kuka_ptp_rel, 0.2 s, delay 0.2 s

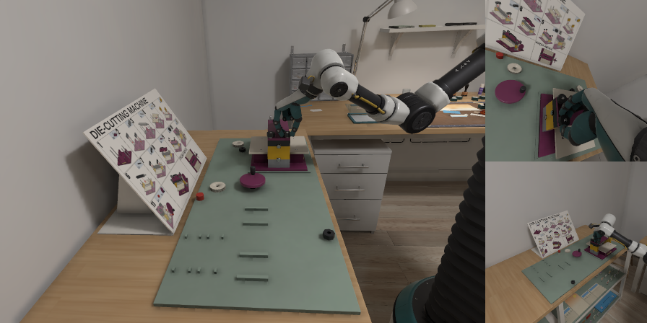R joints 41 19 80 -13 -96 48, 564 -452 141, 0 1 -100, 49 -87 -1, 15, tips 10 33 123, 25 61 125, 6 64 125, -10 40 62, -21 39 56. Torso joints 347. Base. Camera 1035 250 455, -37 -82 -44, -90 43 -4

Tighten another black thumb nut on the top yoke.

PTP_REL {A1 -0.02, A2 0.01, A3 0.05, A4 0.01, A5 -0.02, A6 0.00}
GRIP(0.3)
SET_thumb({thumb_x 1.1, thumb_y 0.2, thumb_z -0.2})
SET_middle({middle_x 0.0, middle_y -0.6, middle_z -1.0})
SET_ring({ring_x 0.0, ring_y 0.0, ring_z -1.1})
SET_little({little_x -0.5, little_y -0.2, little_z -1.6})
